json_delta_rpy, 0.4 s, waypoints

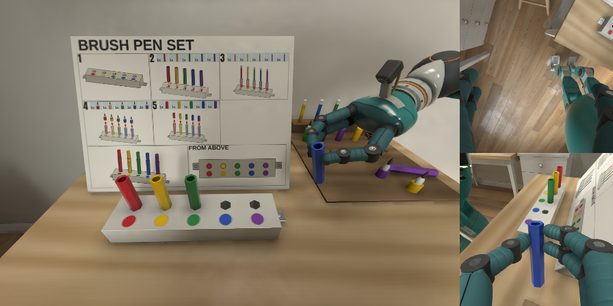R 326 -262 118, 1 92 -40, 100 -2 -1, 13, tips 0 -15 146, 12 16 146, -12 15 147. L 314 357 418, 0 -1 -100, 1 -100 1, 126, tips 0 75 145, 12 -74 147, -12 -74 147. Base. Head -24 37. Camera 188 -36 277, 73 -33 -60, -41 -91 0

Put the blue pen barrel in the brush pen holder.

{"right": {"position": {"x": 20.8, "y": 145.7, "z": 16.0}, "rotation": {"roll": 22.5, "pitch": -0.7, "yaw": -18.6}, "grip": 0.00, "thumb": {"thumb_x": 0.0, "thumb_y": 6.1, "thumb_z": -2.5}, "index": {"index_x": 0.0, "index_y": -3.5, "index_z": -1.1}, "middle": {"middle_x": 0.0, "middle_y": -4.9, "middle_z": -1.5}}, "left": {"position": {"x": -0.1, "y": 0.3, "z": -0.2}}, "base": {"forward": -0.1, "left": -0.1, "turn_left": 0.0}}
